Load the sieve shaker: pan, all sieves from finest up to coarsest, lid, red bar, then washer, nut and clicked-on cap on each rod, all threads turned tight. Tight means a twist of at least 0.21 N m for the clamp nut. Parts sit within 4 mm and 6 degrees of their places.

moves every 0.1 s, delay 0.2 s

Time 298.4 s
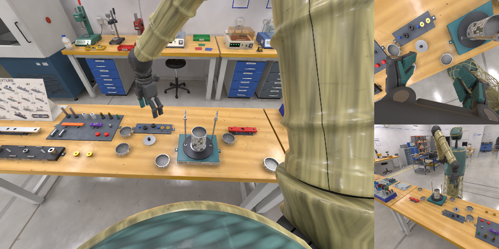C545 R455616390501600499569499427094e528482341 E485546

R462536518501504501500
R462536519501504501500
R462537520501504501500e465541516
R462536520501504500500e467543515
R462536519501504500500
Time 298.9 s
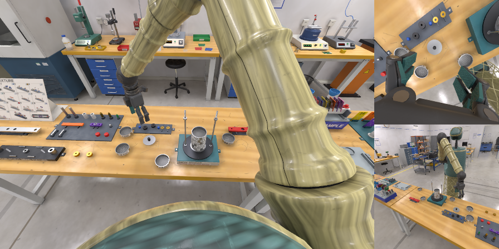C545 R435636400500600499563499422094e508502350 E485546

R462536519501504501500
R462537519501504501500
R462537520501504501500
R462537519501504501500
R463536519501504500500e473557503
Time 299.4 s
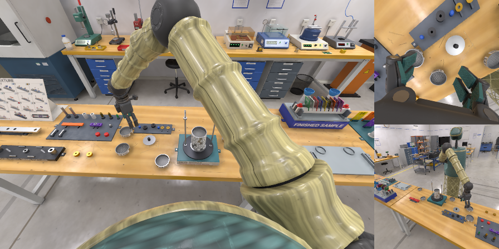C545 R415655411501600499557499418094e490528356 E485546

R468535516501503500500e477555501
R475533513501502501500e486551503
R485526508502502501500e495538505
R494518505
R498508502
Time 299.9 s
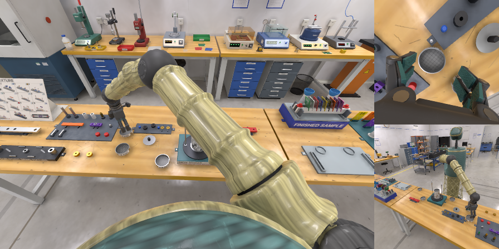C545 R398674419500600499552499415094e480556357 E485546

hold
hold
hold
R501509501
R502518500
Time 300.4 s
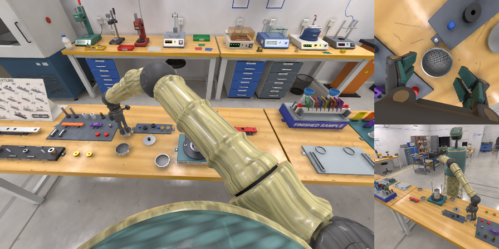C545 R397677420500600500552500414094e480558358 E485546

R501523500
R500519501
R500512499
hold
R500500500
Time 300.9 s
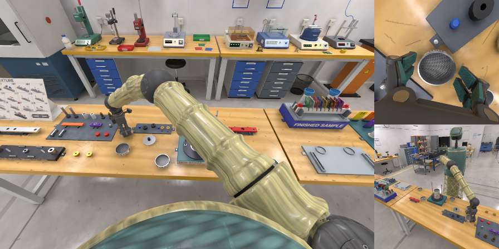C545 R397686420500600500552500414094e478566358 E485546

R500500500500500500474
hold
R500500500
hold
hold
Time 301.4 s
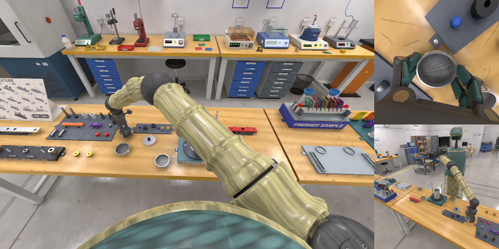C545 R397686420500600500552500414080e478566358 E485546

hold
R500493500
R501484500
R503470499e509474503
R507460497e513463503
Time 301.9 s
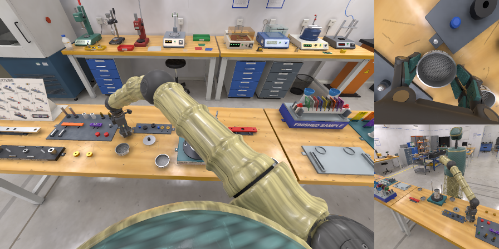C545 R398684420500600500552500414079e479563357 E485546

R514454496
R522453494
R529455491
R536459490
R541463488e534450500
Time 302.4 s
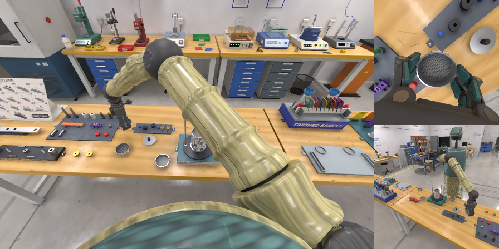C545 R407661417500600501552501414079e488537358 E485546

R544466487
R545467487
R545468487
R544467487e537460492
R544467487e539462491
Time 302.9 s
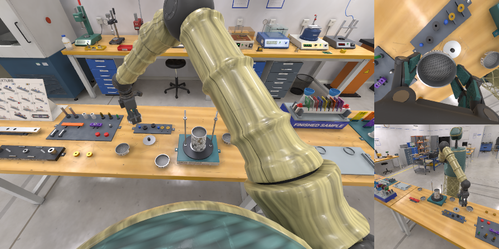C545 R429643410499600501552501414079e506511355 E485546

R545468487e539464489
R545468486e539465487
R545468486e539467486
R544467487e540468484
R545468487e541470482
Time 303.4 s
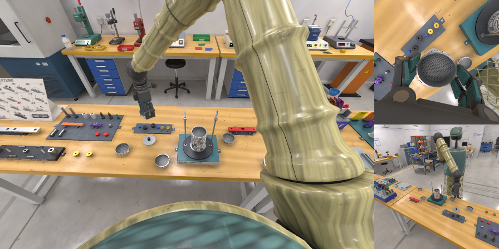C545 R452626403499600501552501414079e527491349 E485546

R545468487e541473481
R545468487e542474479
R545467487e543476478
R545468487e543478476
R545468487e543480475
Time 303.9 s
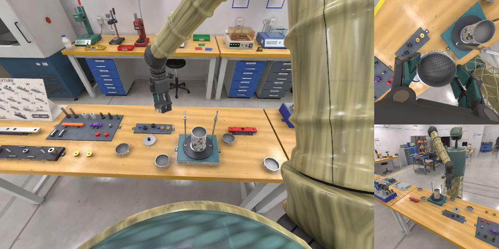C545 R476609396499600501552501414079e549476337 E485546

R545470487e543482474
R546473487e544485474
R548481486e543489475
R549492486e539493479
R544509487e530498488
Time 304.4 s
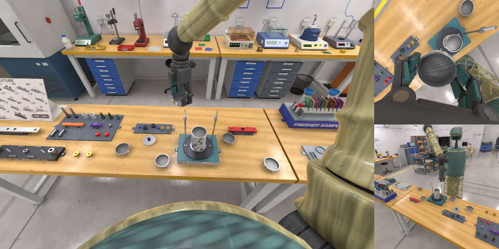C545 R500595389499600501552501414079e573467323 E485546

R537525489e520503498
R526540493e505509510
R515549496e492512519
R506553498e482515526
R501553499e477516530
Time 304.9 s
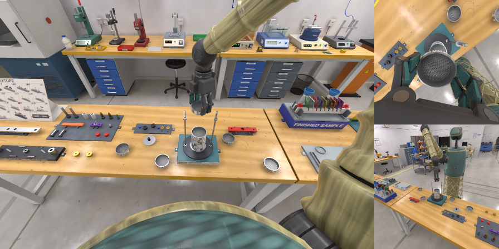C545 R517610384500600500552500414079e581470325 E485546

R500549499e476517529
R500543499e478517525
R500531499e483513518
R500520499e489509511
R500509499
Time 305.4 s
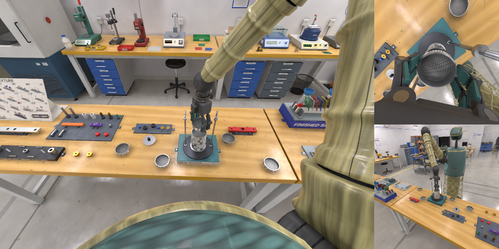C545 R518634384500600500552500414079e570478338 E485546

hold
hold
hold
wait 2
R499505500
R499511500
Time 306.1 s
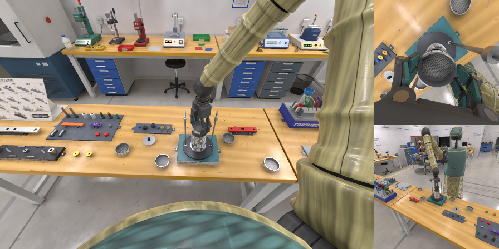C545 R518636384500600500552500414079e569479340 E485546

R500513500
R500511500
R500509500
R500508500500500500514
hold
